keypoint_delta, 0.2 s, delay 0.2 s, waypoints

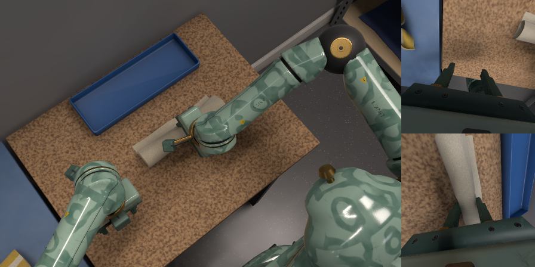R 33 1107 413, -26 90 34, -55 -43 72, 36. L -110 1005 179, 5 100 -6, 79 0 61, 61. Base. Camera 1138, 6 94 35, 100 -6 0

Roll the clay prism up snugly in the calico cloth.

R488494514520502479526522472 L500500502500500496500499497 B500500500
